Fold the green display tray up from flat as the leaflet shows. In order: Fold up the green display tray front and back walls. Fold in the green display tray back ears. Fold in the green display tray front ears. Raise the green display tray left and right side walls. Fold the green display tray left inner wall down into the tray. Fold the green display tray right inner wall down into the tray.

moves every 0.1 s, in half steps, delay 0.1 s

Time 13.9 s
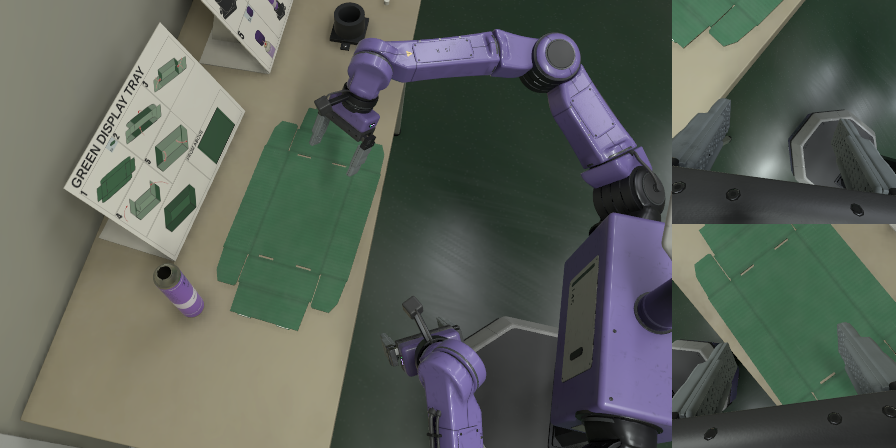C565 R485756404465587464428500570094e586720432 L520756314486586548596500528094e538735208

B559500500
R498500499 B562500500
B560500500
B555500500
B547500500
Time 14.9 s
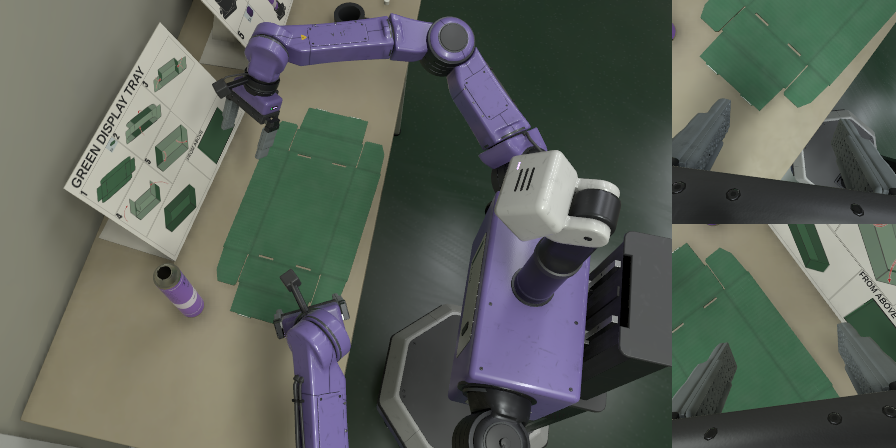C565 R445756414465587464428500570094e546720442 L480757324486587548596500528094e498735218

hold
hold
hold
hold
R504512491508490495500 L514510542491508501500
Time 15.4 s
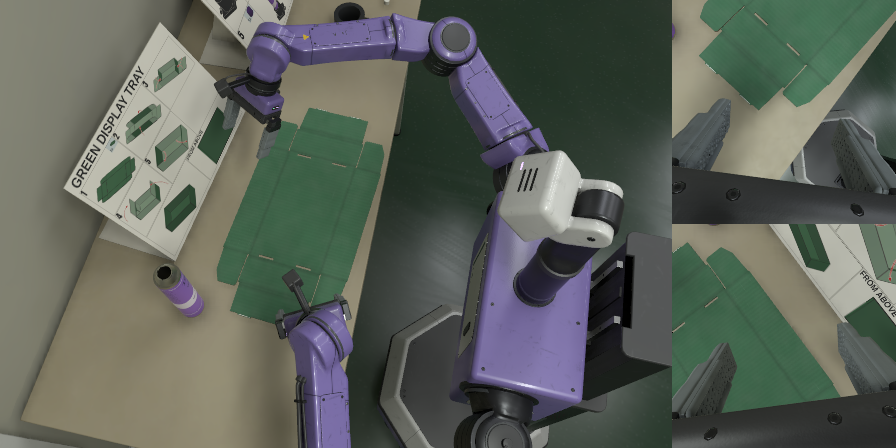C565 R445756414465587464428500570094e547720442 L480757324486586548596500528094e499735218

R503528482515482489500 L522522583480518501500
R500542477521474484500 L530532618471526502500
R500550477523470483500 L535538629469528503500
R502552477523470483500 L539538630469528503500
R504552474523470483500 L539542628470528506500
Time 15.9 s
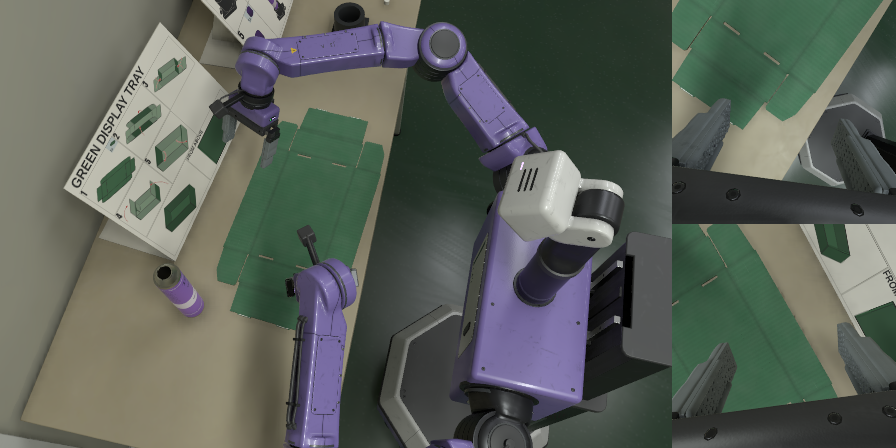C565 R445764410479593471418499557094e540718436 L486762344492594534599504512094e486728243

R503558475523470483500 L538546627471526504500
R501564479525470484500 L536550627471526504500
R502570484525470484500 L534556626471526504500
R503574486523470483500 L533562622473526505500
R505578487523472485500 L532572615475526503500
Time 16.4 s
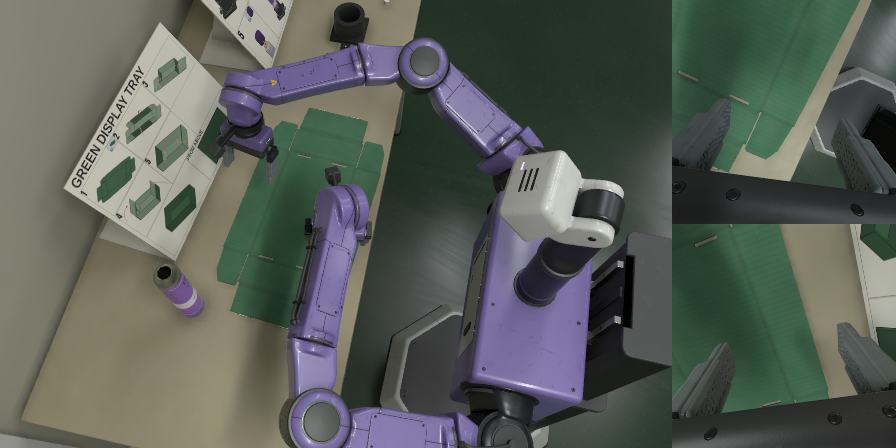C565 R445777406495599485408502538094e531720428 L493773370494599515599507493094e486723278

R504578491521474484500 L528584607475524503500
R502580494520476486500 L524602588480520503500
R501576498517478489500 L519610569486514503500
R503556499511486493500 L512586541493508502500
R501530498
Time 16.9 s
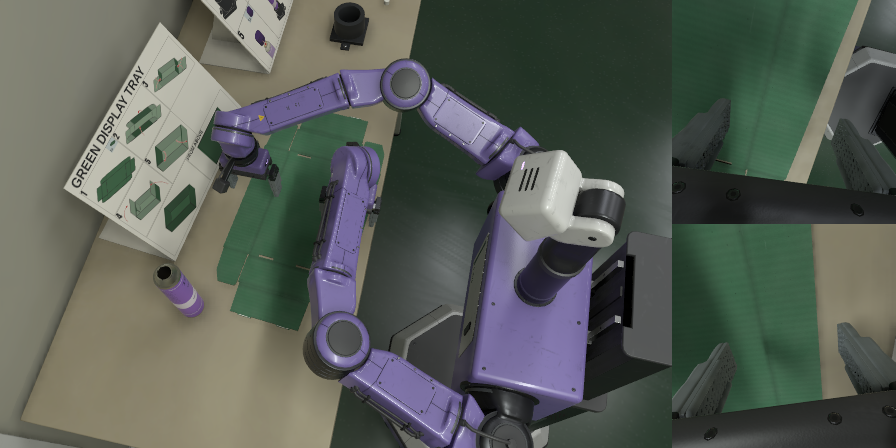C565 R446791405506600497403506524094e525724422 L498790386493600502598507479094e493727300

R500510500503498499500
hold
hold
hold
R501522498 L500522500
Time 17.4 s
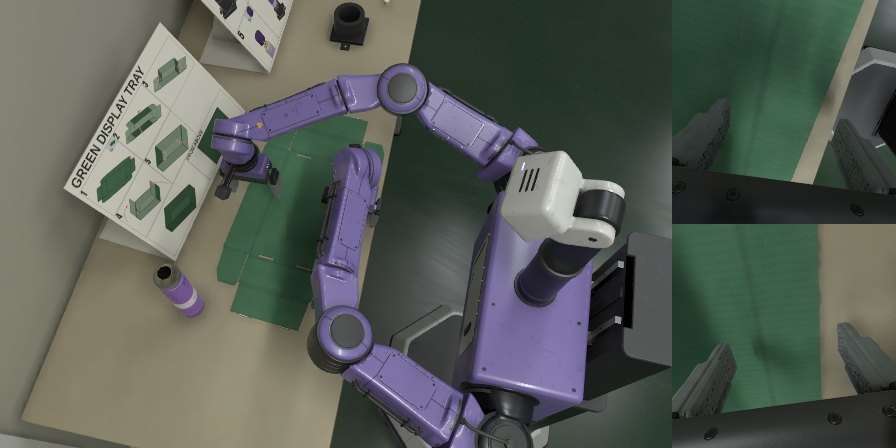C565 R446794405507600498403507522094e523725421 L498794387493600502597507478094e494730303

R503540497 L501542498500502500500
R503552499 L501552498
R500546500 L500546500
R500530500 L500530500
hold
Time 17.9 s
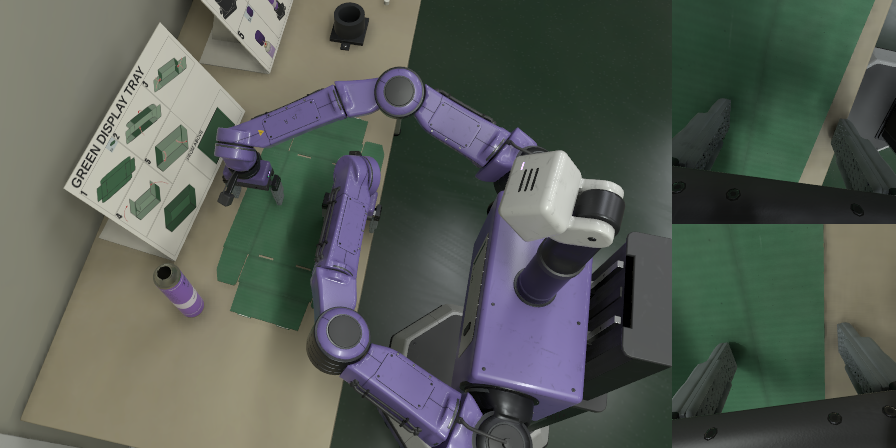C565 R446801404506600498403507523094e523729422 L498801387493600501597507477094e493734304

hold
L500510500
hold
hold
R508506496 L493508502
R515504495 L484506503
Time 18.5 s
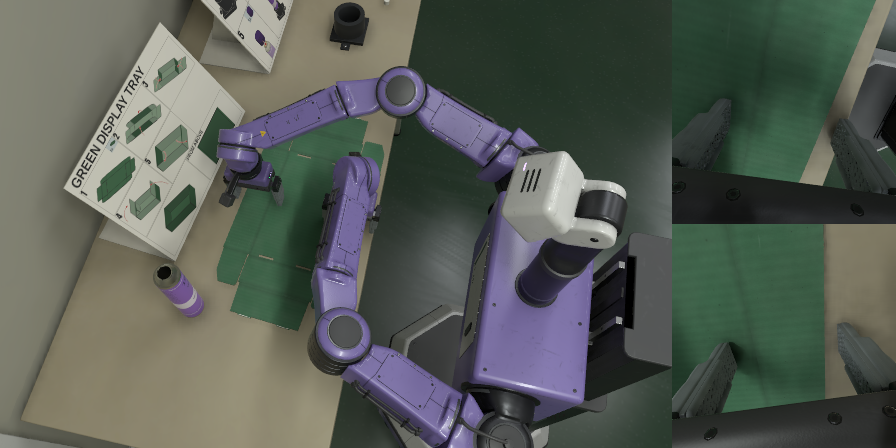C565 R446801404505600499403505523094e523728422 L498801387494600502597506477093e493735304

R524504492 L476506506
R529504492 L469504508
R524504494 L471504508
R514504497 L476504506
R512502496495500496500 L481504506505498504500
